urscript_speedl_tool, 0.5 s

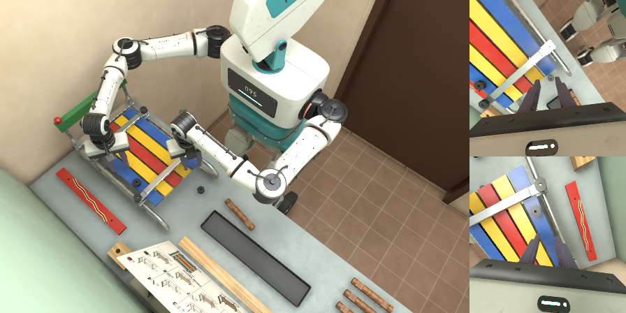R -391 1086 542, -1 100 -1, -95 -1 -30, 40. L -135 1086 550, 0 100 1, 95 0 32, 40. Base. Camera 1255, 1 88 47, 100 -2 0

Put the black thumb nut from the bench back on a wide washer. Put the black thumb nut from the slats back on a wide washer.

speedl(in_tool([0.120, -0.069, 0.012, 0.02, -0.01, -1.02]), a=5) # right
rq_move(176) # right
speedl(in_tool([-0.068, 0.008, 0.148, 0.01, -0.02, -0.97]), a=5) # left
rq_move(176) # left
set_base([0.000, 0.000, 0.000])
